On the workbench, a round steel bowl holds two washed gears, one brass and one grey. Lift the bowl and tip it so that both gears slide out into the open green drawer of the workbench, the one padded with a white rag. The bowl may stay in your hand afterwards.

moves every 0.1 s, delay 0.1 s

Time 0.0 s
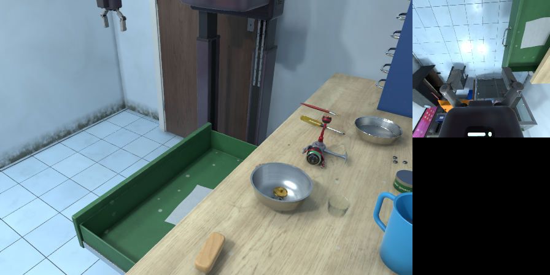C532 R429564514500600499582500442070e444515535

hold
R500501500
R500505500e500505500
R500511500e500511500
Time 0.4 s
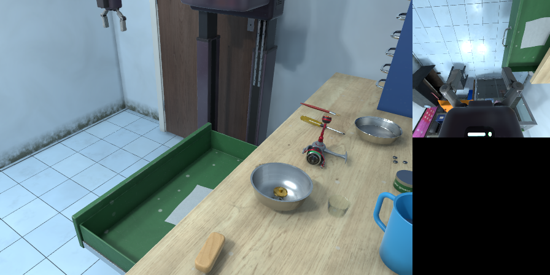C532 R429564514500600499582500442070e444515535

R500517500e500517500
R500521500e500520500
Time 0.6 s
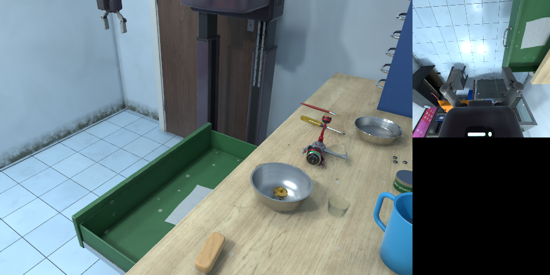C532 R429566514500600499582500442070e444517535

R500525500e500522500
R500529500e500522500
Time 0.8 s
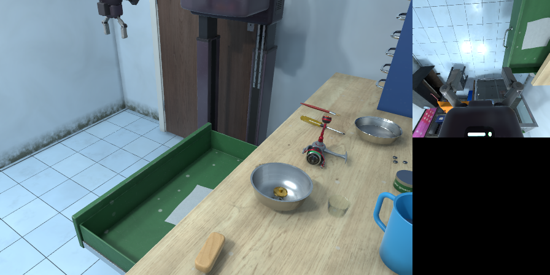C532 R429571514500600499582500442070e444522535

R500529500e500522500
R500528500e500522500
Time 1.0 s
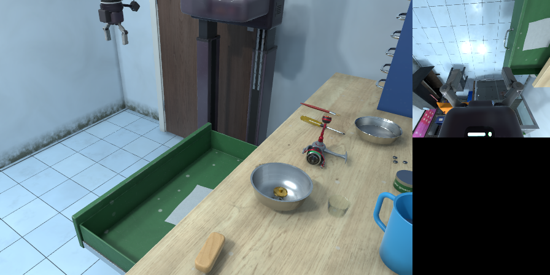C532 R429576514500600499582500442070e444527535

R500529500e500522500
R500529500e500522500
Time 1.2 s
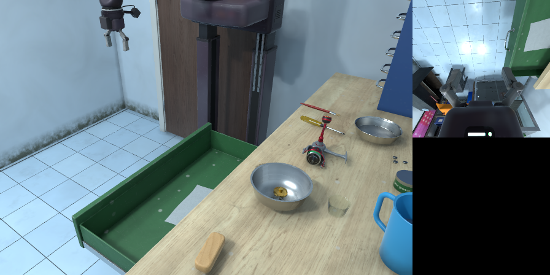C532 R429581514500600499582500442070e444532535

R500529500e500522500
R499528500e500522500
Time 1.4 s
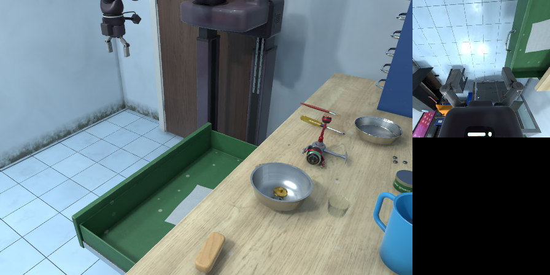C532 R429586514500600499582500442070e444537535

R499529500e500522500
R500529500e500522500
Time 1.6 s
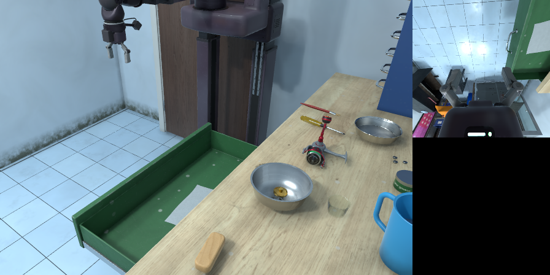C532 R429591514500600499582500442070e444542535

R500529500e500522500
R500529499e500522500
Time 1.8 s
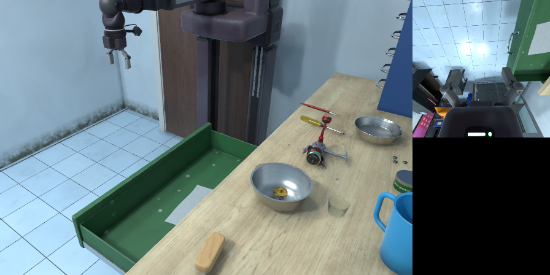C532 R429596514500600499582500442070e444547535

R500529499e500522500
R500529500e500522500
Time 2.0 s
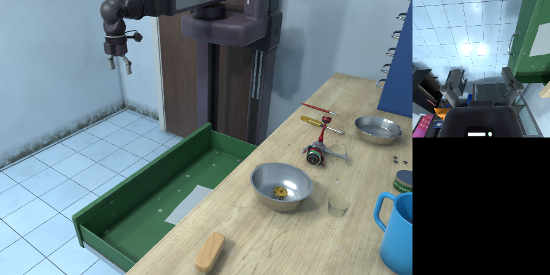C532 R429601514500600499582500442070e444552535

R500529500e500522500
R500528500e500522500
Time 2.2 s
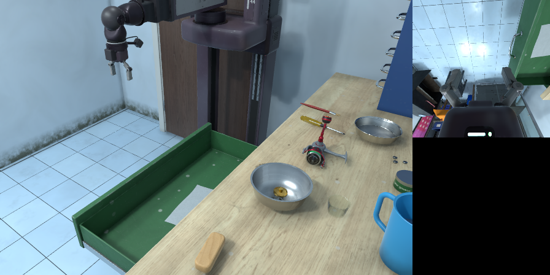C532 R429606514500600499582500442070e444557535

R500525500e500522500
R500520500e500520500
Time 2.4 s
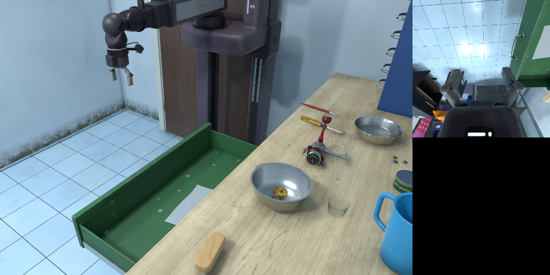C532 R429611514500600499582500442070e444562535

R500512500e500512500
R500504500
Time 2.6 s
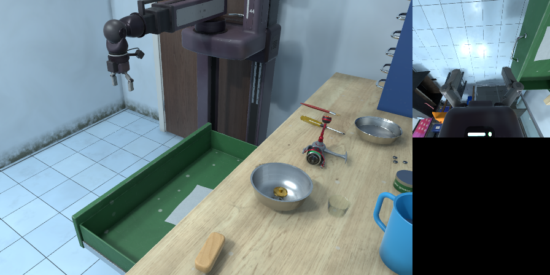C532 R429615514500600499582500442070e444566535

hold
hold
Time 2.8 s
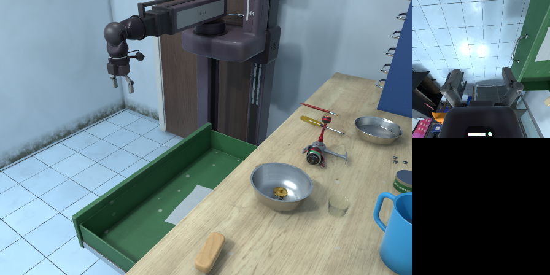C532 R429616514500600499582500442070e444568535

hold
R506500496500501500493
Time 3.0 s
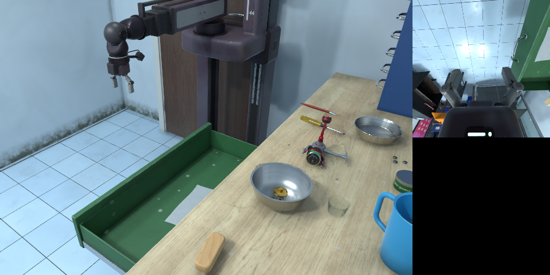C532 R429616514500600499582500442070e444567535

R513500492499502499500
R521500487499504499500
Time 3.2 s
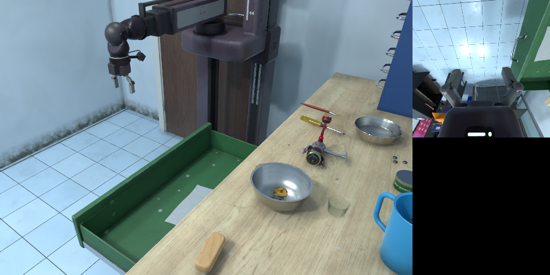C532 R431616513500600499581500441069e444567535

R528500482499505498500
R536500477499506498500
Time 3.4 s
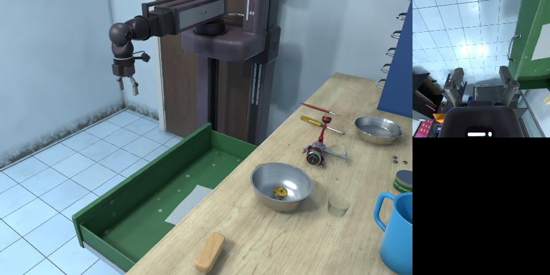C532 R436616510501600498579498439063e448567533

R541500473498507498500
R543500471498507497500
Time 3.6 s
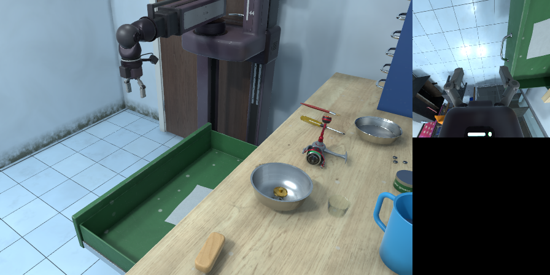C532 R444616504502600498576497435063e453567529

R543500471498507497500
R543500471497508497500
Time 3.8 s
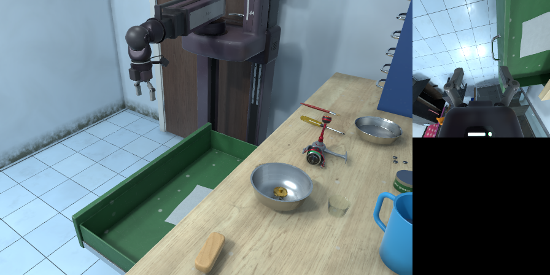C532 R453616498504600496572494431063e460567524

R544500471497508497500
R543499470497508497500
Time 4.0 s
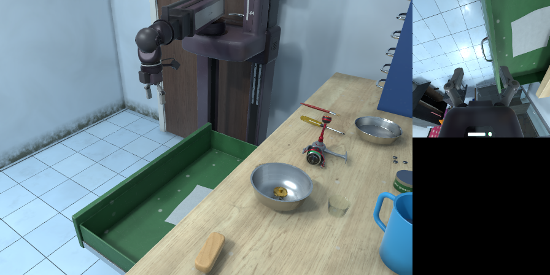C532 R463616491505600494568492427063e467567520

R543499469498507498500
R543499469497507498500
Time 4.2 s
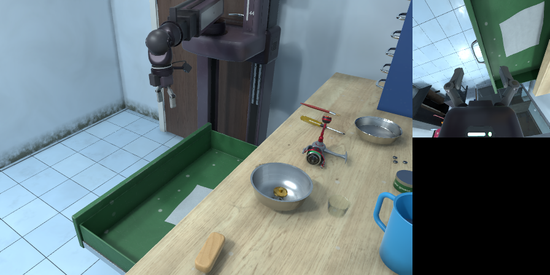C532 R472616485506599492564489424063e475568515

R543499469497508498500
R542499470497508497500
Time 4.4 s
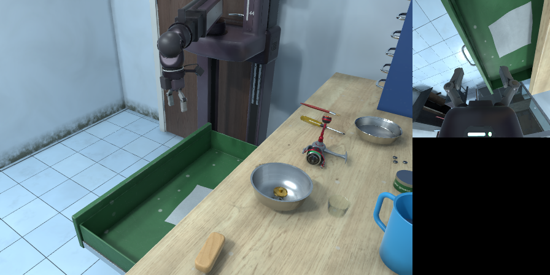C532 R482616478507599489559487420063e482568509

R542499468497508497500
R542499468497508498500
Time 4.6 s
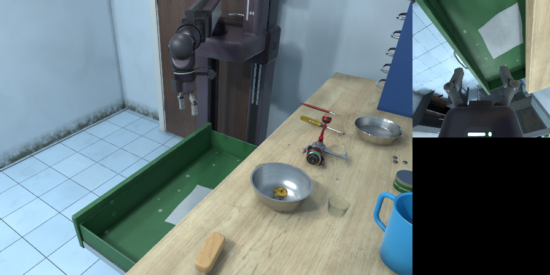C532 R491616471508599487554485417063e489568504

R542499469497507498500
R542499469497507498500
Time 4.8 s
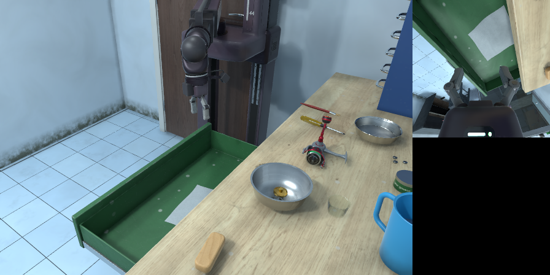C532 R500616464508598484549482414063e497568499

R541498468497508498500
R541498467497508498500
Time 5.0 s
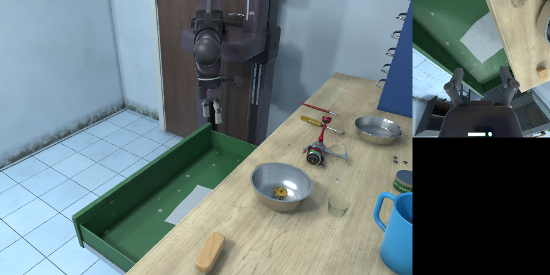C532 R509615458508598482544480412063e504568493

R541499467496508498500
R541499468496508498500
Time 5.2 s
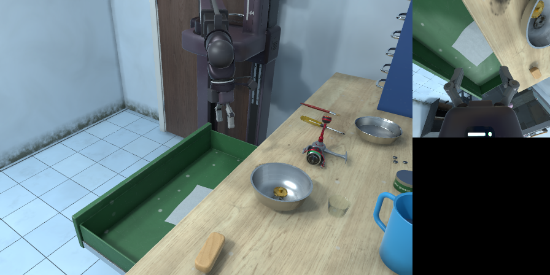C532 R518615450509597479538478410063e512567487

R541498468497507499500
R540498468497507499500
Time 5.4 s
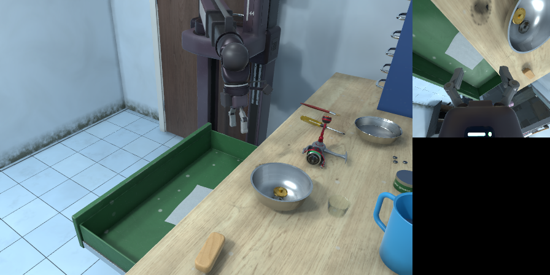C532 R527615443508597476532475409063e520568482

R539498468496508498500
R534498471497507499500
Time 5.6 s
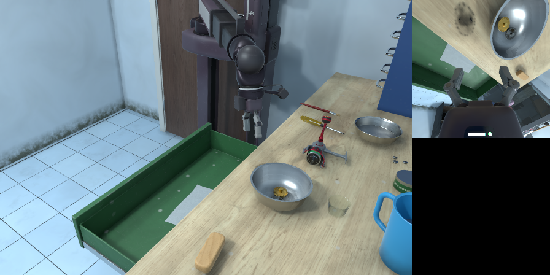C532 R536614436508596474527472408063e528567476

R529498476497506499500
R522499482498504499500
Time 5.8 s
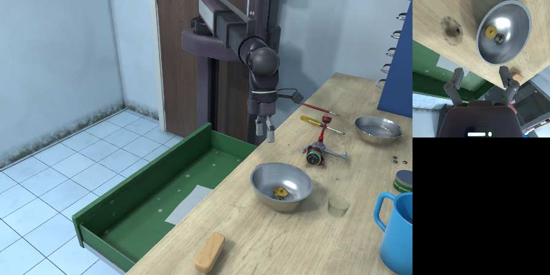C532 R543614430507596471522471407063e535567470

R515499488499503500500
R507499494
